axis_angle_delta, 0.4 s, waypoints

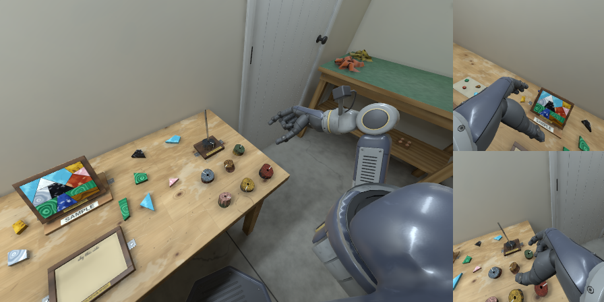R 420 -316 1050, 22 73 -65, 96 -28 2, 47, tips 15 4 125, 15 90 126, 6 43 74, -10 41 66, -21 39 59. L 361 421 1086, 66 -38 -64, -50 -87 0, 96, tips 15 12 123, 21 -106 124, 4 -106 125, -13 -107 122, -28 -104 102. Base. Head -21 48. Camera 105 -28 1396, 62 -24 -74, -36 -93 0

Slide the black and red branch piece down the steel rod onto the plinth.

right position: -0.9 -6.1 -15.4; rotation: -0.24 -0.18 0.95 16.4; gripper: 4.7; thumb: 0.0 0.1 0.0; index: 0.0 0.0 0.0; middle: 0.0 0.0 0.0; ring: 0.0 0.0 0.0; little: 0.0 0.0 0.0
left position: 0.0 0.0 0.0
base: 0.0 0.0 0.0
